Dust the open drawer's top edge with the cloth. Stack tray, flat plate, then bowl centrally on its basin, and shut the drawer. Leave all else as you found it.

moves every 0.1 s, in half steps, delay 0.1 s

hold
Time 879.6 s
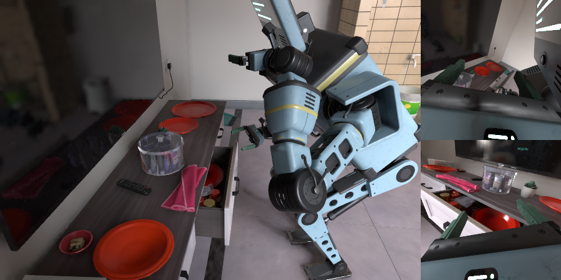C527 R528676585409507460461460583110e642642574 L526548481458507591591496542110e545602382

R500496500 L502496500
R500486500e498492494 L502486500e495494512
R500482500e497488490 L500480500e497494516
R500490500e497492492 Le499500512
hold
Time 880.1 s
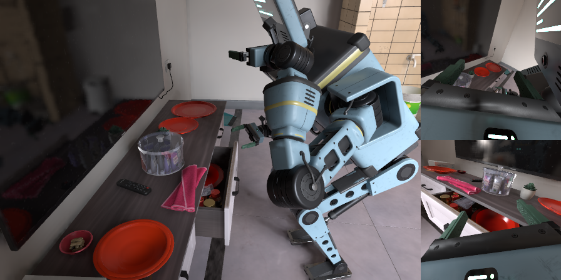C527 R528673585409507460461460583110e641640573 L526545481458507591591496542110e544601384

L498502500
hold
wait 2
B500498499
B498495497
B497490494
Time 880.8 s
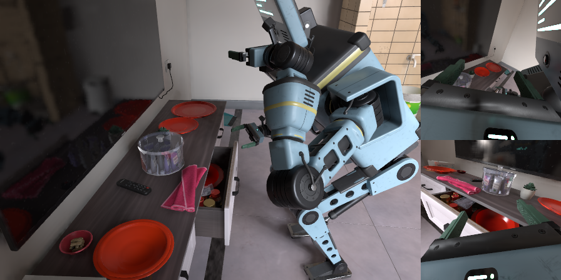C527 R528673586408507460461460583110e642640574 L526545482459507591591496542110e544602386

B495486491
B494481489
B493477487
B491473484
B490470482
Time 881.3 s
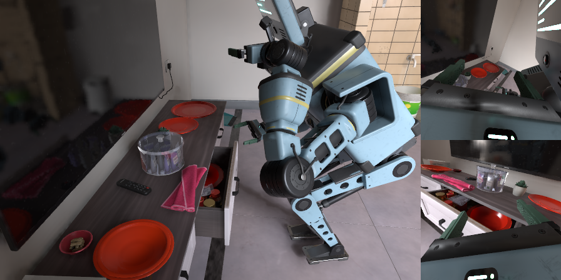C527 R533674599407507464464460585110e647640584 L527545496462507592592496538110e541602400

B489468481
B489466479
B488465478
B488463478
B488463478
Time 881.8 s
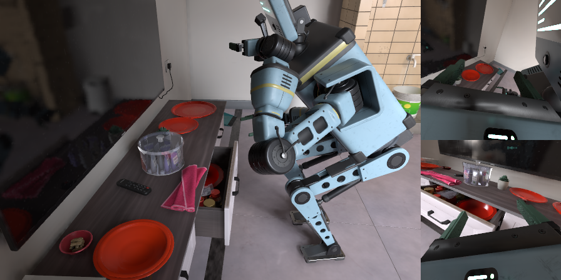C527 R545674625404507471471460587110e657640602 L530545523470507595595496531110e536602427

B488463478
B488464478
B488466479
B489468481
B490470482
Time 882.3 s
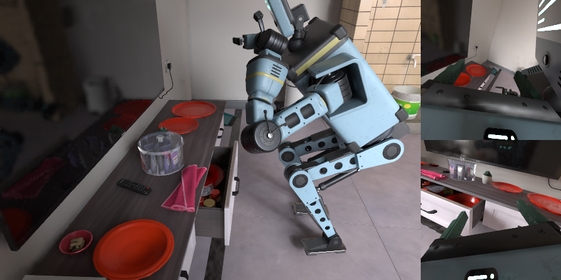C527 R559674651402507479478460589110e669640618 L536545551478507597597496523110e534602454

B491473484
B492477486
B494481488
B495485491
B497489494
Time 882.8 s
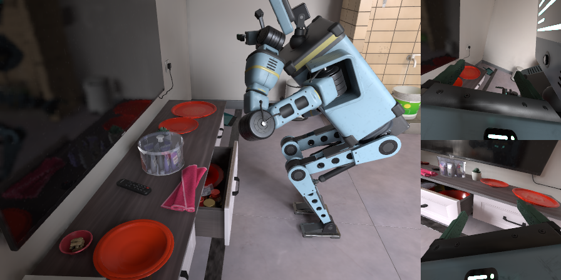C527 R570674668401507485483460590110e677640628 L541545569483507598598496518110e534602471

B498494496
hold
hold
hold
R500500500
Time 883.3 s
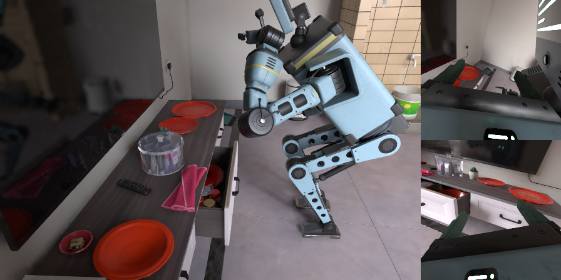C527 R572674671401507486484460590110e678640629 L542545571484507598599496517110e534602473

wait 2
E501506
E504526
E508555
E511578
E511582
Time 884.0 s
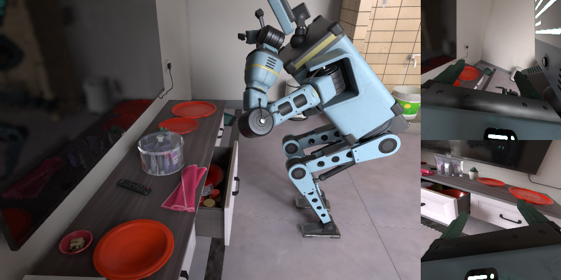C527 R572674671401507486484460590110e678640629 L542545572484507598599496517110e534602473

E509563
hold
hold
hold
hold
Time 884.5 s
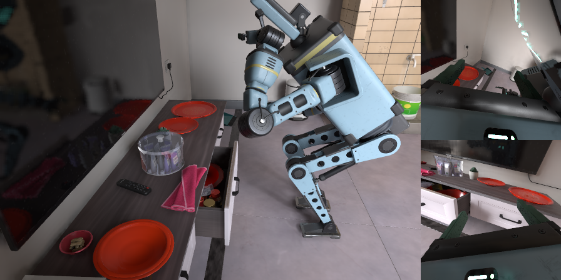C527 R572674671401507486484460590110e678640629 L542545572484507598599496517110e534602473

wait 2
L498504498
L481520493499502492500
L461540483500502484500
L442560476501502480500
L433572471503500475500
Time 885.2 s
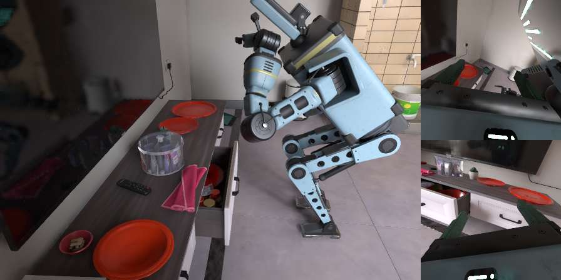C527 R572674671401507486484460590110e678640629 L536551569485509599598488516110e540611469

L431576467506496473500
L432576465510492472500
L434576465514488474500
L436576465515482476497
L440572464515476476500
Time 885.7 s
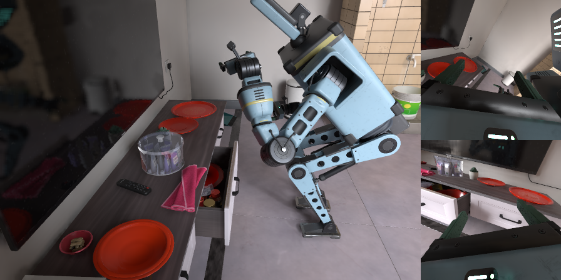C527 R572674671401507486484460590110e678640629 L518572560481503598591463519110e559630464

L447568465513474476500
L451566467511474478500
L453566468511472478500
L457564468509470479500
L459562469505470479500e546528508
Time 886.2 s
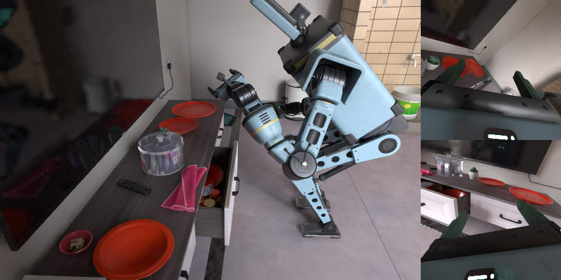C527 R572674671401507486484460590110e678640629 L503593550455499589572440536107e576640462

L460560471503470479500
L462560471503470479500
L464560471501470478500
L466560471499470478497
L466558471497470478500
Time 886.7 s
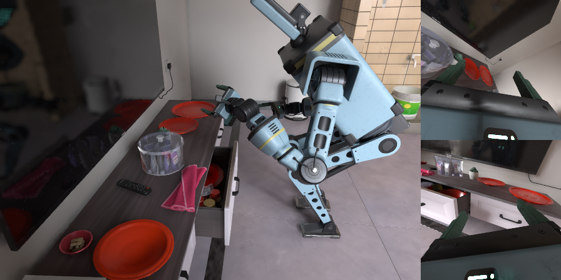C527 R572674671401507486484460590110e678640629 L494608542434508575549429550107e584647467

L468558470495472477500
L470556472495472477500
L472558472493472477500
L472558472492474475500
L474556473490476473500
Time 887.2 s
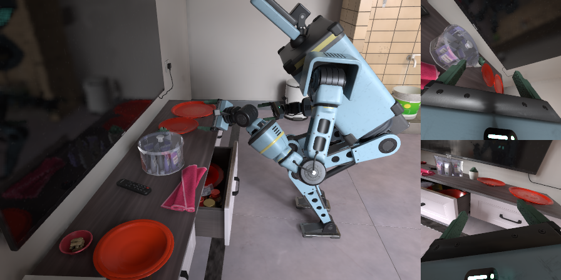C527 R572674671401507486484460590110e678640629 L486624534421528555517424563104e586653476

L476554473490476473500
L476554473488476475500
L478554473488476473500
L480552473488476473500e472498514
L480550475488478473500
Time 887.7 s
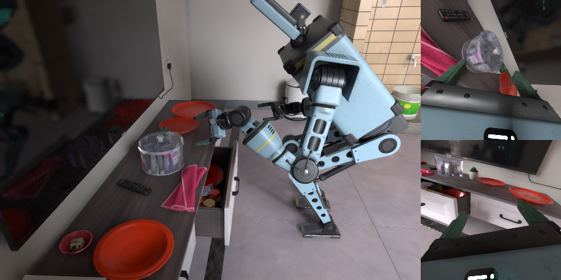C527 R572674671401507486484460590110e678640629 L480639527421552532483431570104e580654483

L482550474488480471497
L484548474488480471500
L486546474488478471500e464486503
L488546473488480471500e461480495
L488544473488480471500e458474490
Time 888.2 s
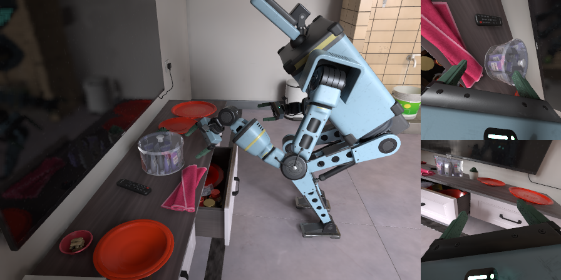C527 R572673671401507486484460590110e678640629 L475652520433574510453448571101e570650484

L490542475488480471500e458472490
L492542475488480471500e459474496
L492540475488480471500e460476502
L493538477490482471500e458472502
L495536478490482471500e458470500
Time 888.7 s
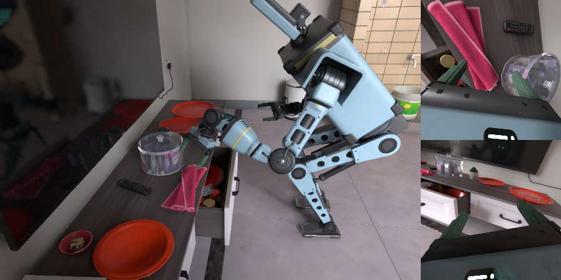C527 R572674671401507486484460590110e678640629 L473664513455589490429472565101e559643484

L497536478488482471500e458468502
L497530480491484477500e464470501
L498520484494488483500e473474498
L501510492497494490500e484484498
hold
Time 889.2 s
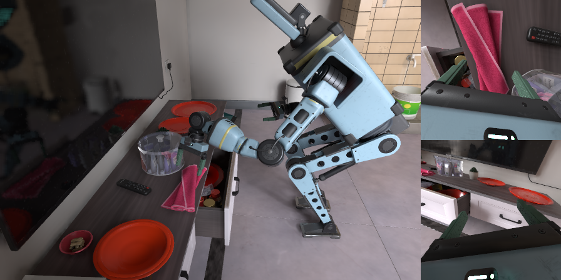C527 R572674671401507486484460590110e678640629 L472671507478595477417494555101e550636484

L500500502500500500500
hold
L500506500500500500503
L498528502e501496490
L497552505e498490484
L496560501e497488482
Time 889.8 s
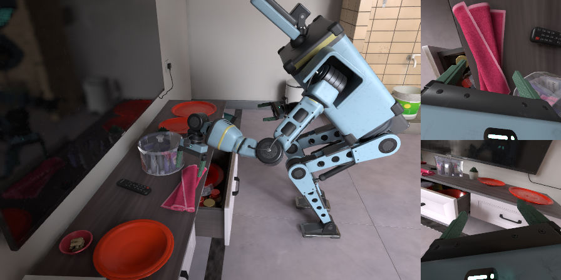C527 R572674671401507486484460590110e678640629 L472676508478595477417494555104e550635482

L498558502e496486484
L500550500e494488489
L500540500e495492493
L500522500e497496496
L500506500e498498498
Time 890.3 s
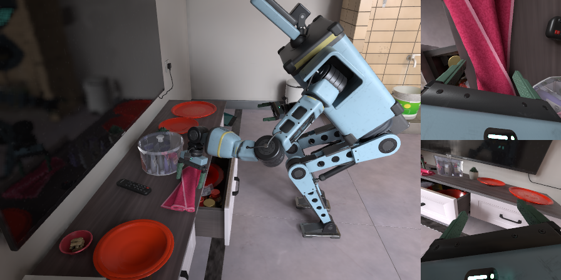C527 R572674671401507486484460590110e678640629 L472689508478595477416494555104e549632479

L500500500
hold
L500500500500500500460
L500500500500500500460
L500500500500500500460
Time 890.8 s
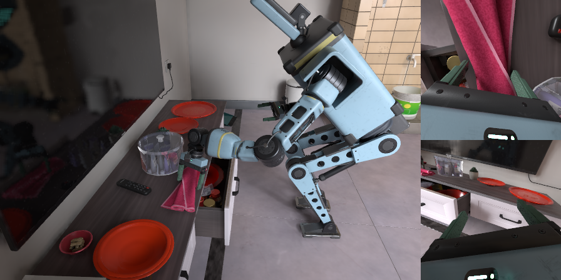C527 R572674671401507486484460590110e678640629 L472689508478595477416494555073e549632479

L500500500500500500490
L500500500500500500490
L500500500500500500490
L500500500500500500490
L500500500500500500490
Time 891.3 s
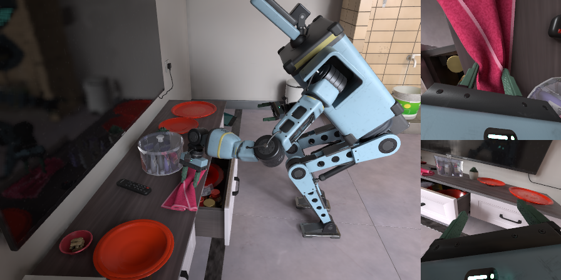C527 R572674671401507486484460590110e678640629 L472689508478595477416494555046e549632479

L500500500500500500490
L500500500500500500490
L500500500500500500490
L500500500500500500490
L500500500500500500490
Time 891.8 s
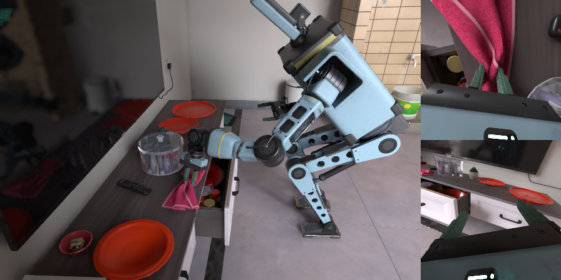C527 R572674671401507486484460590110e678640629 L472689508478595477416494555024e549632479

L500500500500500500490
L500500500500500500491
L500500500500500500492
L500500500500500500494
L498500500500500500494
L498500500500500500494
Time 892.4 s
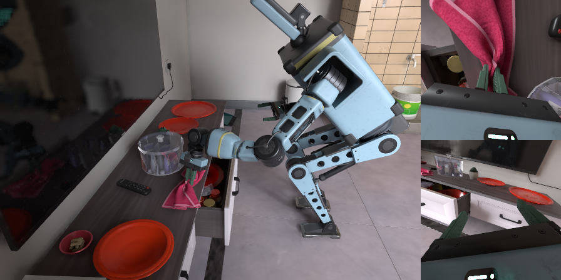C527 R572674671401507486484460590110e678640629 L472689508478595477416494554011e549632479

hold
hold
L500472500
L502442500e488470475
L504416497e485458468
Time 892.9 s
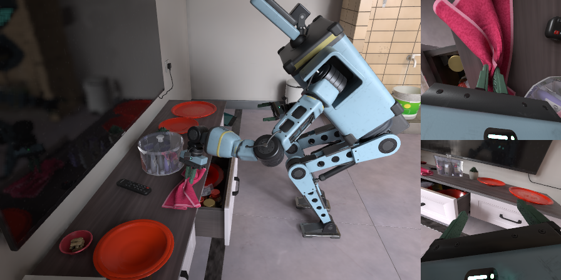C527 R572673671401507486484460590110e678640629 L472681508478595477416494554011e548630477

L511406494502498500500e489462465
L534412485504496501500e507460447
L561432473505496503500e528468429
L582462462507494505500e554482422
L591490459507492505500e571490419
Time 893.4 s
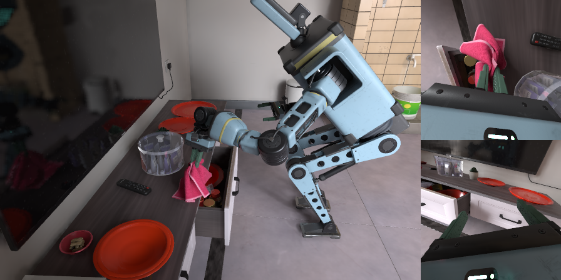C527 R572674671401507486484460590110e678640629 L486663501475595480415488551011e553621461

L595502456507490507500
L597506456507490507500
L597508456509490507500
L595508456509490507500
L595506456509490507500
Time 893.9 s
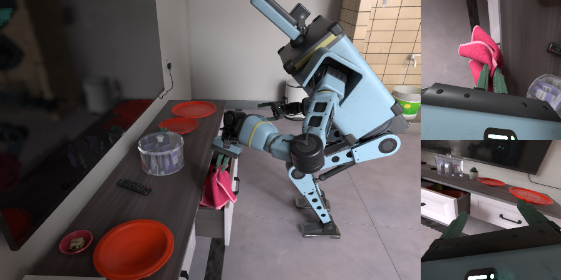C527 R572674671401507486484460590110e678640629 L510664490471594483412480543011e575612441

L593506459507490507500
L593510459507490507500
L589518459509492507500
L575542461509492505500
L554566466506494503500
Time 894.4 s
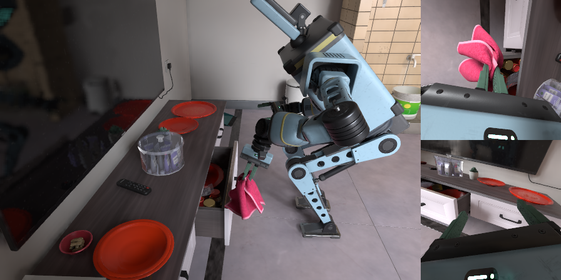C527 R572674671401507486484460590110e678640629 L535671478465593487410471534011e588579430

L515584478
L480588489500498502500
L449570499
L428542506
L417520512e483578523
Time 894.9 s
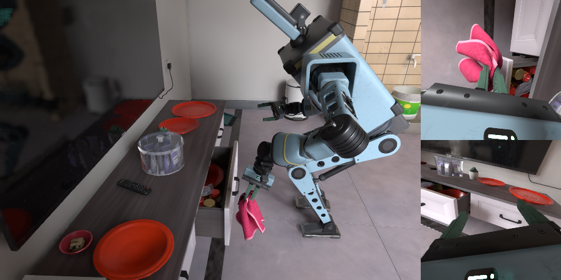C527 R572673671401507486484460590110e678640629 L527688477465593487410471533011e589599432

L419510513
L435516513
L457526512
L479518507
L494506503
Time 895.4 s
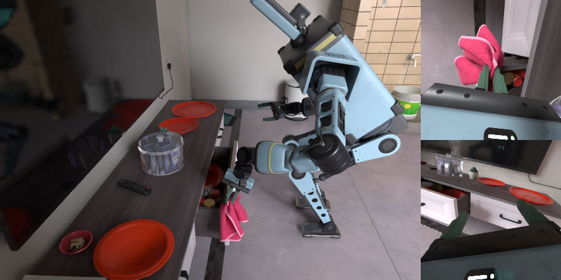C527 R572674671401507486484460590110e678640629 L512693480465593487410471533011e584613438

hold
hold
L500500500502498502500
hold
hold
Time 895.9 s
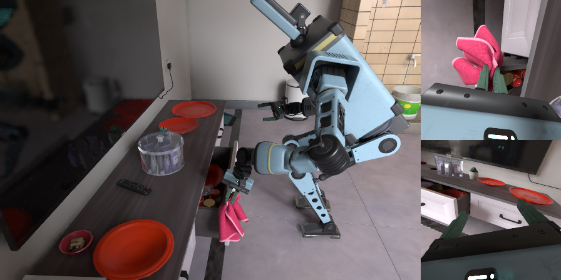C527 R572674671401507486484460590110e678640629 L512693480465593488410470532011e584613438

hold
hold
hold
hold
hold
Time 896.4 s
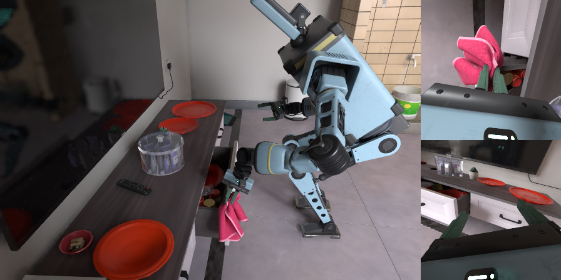C527 R572674671401507486484460590110e678640629 L512693480465593488410470532011e584613438

hold
L502504528502500502500
L506508558507500503500
L511508577508500503500
L512504585510500501500e490542528
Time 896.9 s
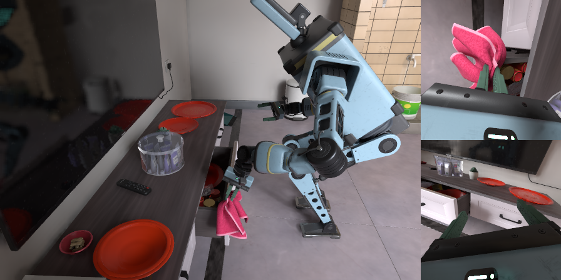C527 R572673671401507486484460590110e678640629 L514694492463593492411468531011e584619441

L513504589512500500500e486542530
L513504589512500500500
L513502589512500500500
L513502589512500500500
L511502589512500500500
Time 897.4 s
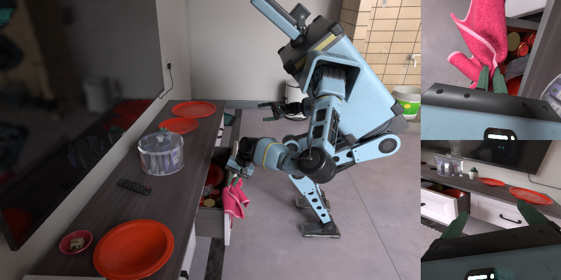C527 R572674671401507486484460590110e678640629 L517695516463593502411464528011e581632451

L510502587512500500500e488542544
L512502587512500500500e486540546
L512502587512498500500e489540552
L513502589514496498500e492540556
L510500587514496498500e492538558
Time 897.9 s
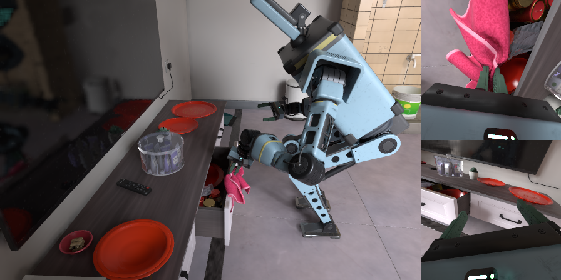C527 R572673671401507486484460590110e678640629 L520695538464593510410462523011e578643465

L512502587514498498500e492536560
L512500587514498498500e492534560
L510500587514496498500e493530562
L510502587512496496500e488524560
L512500587512496496500e478512556
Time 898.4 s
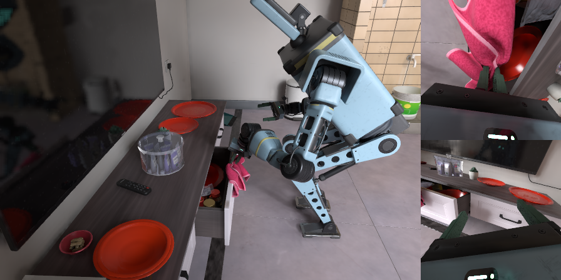C527 R572673671401507486484460590110e678640629 L523695562466592520409462517011e575651481

R498500498 L512500587514496498500e470504549
R492500489507494503500 L512500585514496498500e469502549
R487498478515486504496 L512500587514498496500e469502551
R481498468521480505500 L510502587514496496500e471500555
R479496463523476507500 L510502587514496496500e476500556
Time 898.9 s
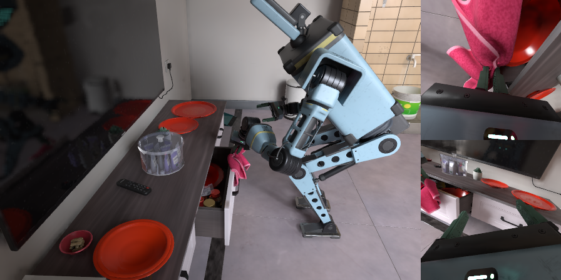C527 R569673666403506477478451584106e677642631 L526695585468590529408463510011e566652496

R478498461523474509500 L512500587514496496500e480498557
R478498461525474509496 L512500587514496496500e482496559
R478498459525476509500 L512500587514496496500e484496559
R480498460523476509500 L510500585514496496500e484494561
R478498461524476511500 L512500585514494496500e486492561
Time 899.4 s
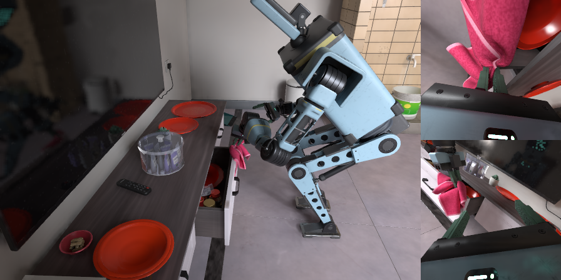C527 R563673656410506457465431564102e673645637 L529695609469587539406465503011e561651512

R481500462524476511496 L512502585514494496500e491490562
R483500468519480507500 L509500576514496496500e498492557
R489498477515484506500 L507500562511498494500
R494500489 L503502536
R497500496 L502502512
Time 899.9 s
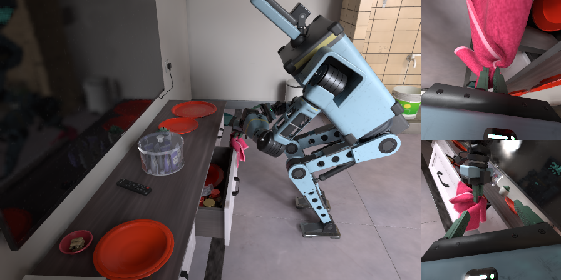C527 R560672648418507444461420546098e669647642 L532695627471584546405469497011e560649525

R500500500500500500500
hold
hold
R500500500
hold
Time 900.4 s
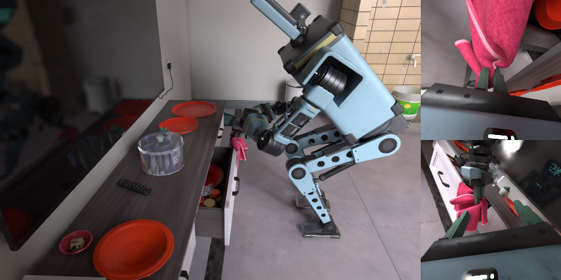C527 R560672648418507444462420546098e669647642 L532695627471584546405469497011e561649525

R500500498502498500500 L500496498
R494500489507494503500 L500470498500498500500
R489500479513488508497 L497440496
R486500472518480512500 L493414493
R485500466522476511500 L490402483498500500500
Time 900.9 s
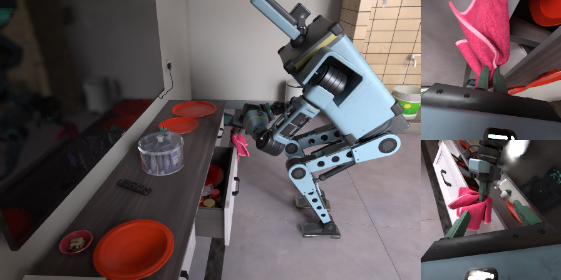C527 R557672643424509436463413532095e667649645 L531680625471584546405468497011e558647525

R483500464524476513500 L481406462492504501500e458472488
R483500464524476515495 L471420439486506500500e450466473
R483500464522476515500 L462448416480508499500
R485502464522476513500 L458470403476510499500
R485502466524476513500 L455486397476512499500
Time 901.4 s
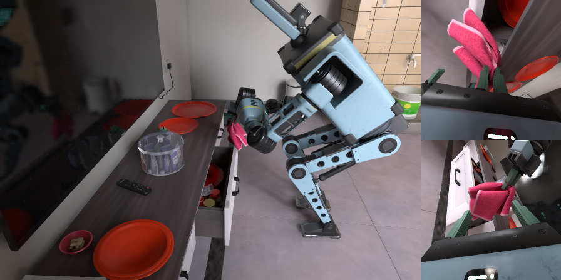C527 R553673633439516423470405504090e660652652 L522664605474590534405469509011e547640516

R485502466524476515496 L453492396474512500500e467468436
R485502466522476515500 L453494394474512500500e469464436
R485502468522476515500 L455492395474512500500
R485502468523476517500 L455490395474512500500
R485504468523476517496 L455490395474512500500
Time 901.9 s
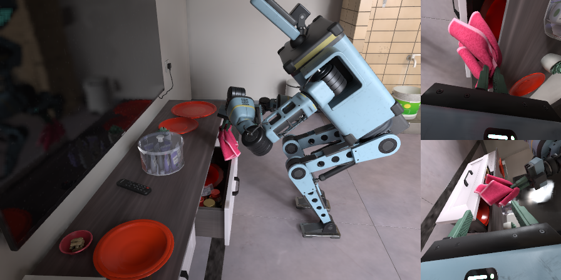C527 R549673625452524415486403480086e651654658 L511662579476596516407473525011e540631498

R485504468522476515500 L453492394474512500500
R488504469522476515500 L453492396474512500500
R488504469521476517500 L453490396476512499500
R488504469521476517495 L451490396476512499500e494456446
R486504470523476517500 L447492398478510499500
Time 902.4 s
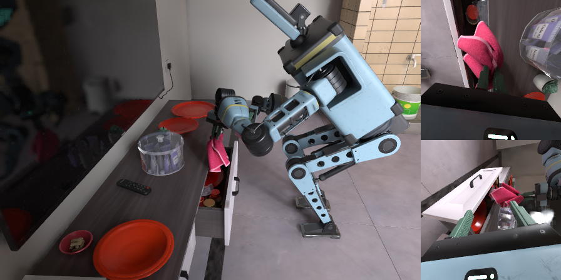C527 R545674616467536412508409460077e641656663 L498660550478597496410481540011e539621483

R486506472523476517500 L442492403480510499500
R486506472522476515500 L435496410482508499500
R486506472521476517496 L427496415486506500500
R488506473521476517500 L420498422490506501500
R488508473523478517500 L415498427
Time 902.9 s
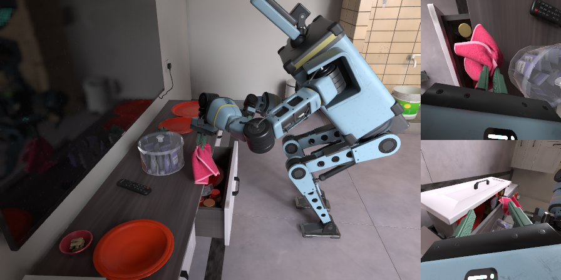C527 R541676608481551416535424446073e629657667 L477659524478596483413488549011e538613474

R486508474523478517500e457504498 L412500434
R486508472521476517496 L412506438
R486508472521476517500 L426528450
R486508474521476517497 L446552461
R486508476523476517500 L475572479
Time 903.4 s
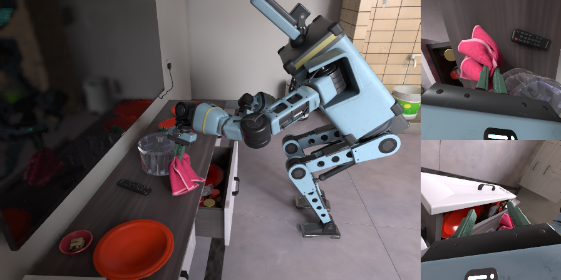C527 R538678601489564424556441443066e617657666 L459665510478596483413488549011e535611477

R486510476523478517500 L499580494
R486510474521478517500 L518574501
R486510474521476517496 L526564500
R486512476523476517500 L528554498
R486512476523476517500 L526544496500500498540
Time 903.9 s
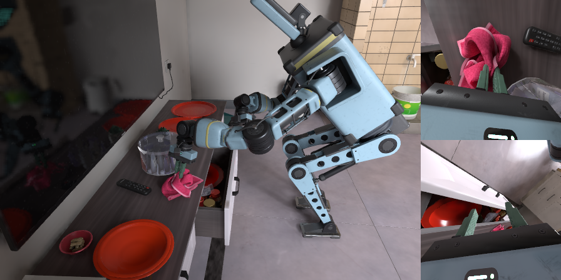C527 R534681594493577437577464447062e605657665 L463683509477596483414488549011e539618477

R486510476523478517500 L514524498500500498540
R486512476523478517496 L504508501500502500539
R485512478523476517500 L502502502
R485510478521476517497
R485510478521478517500
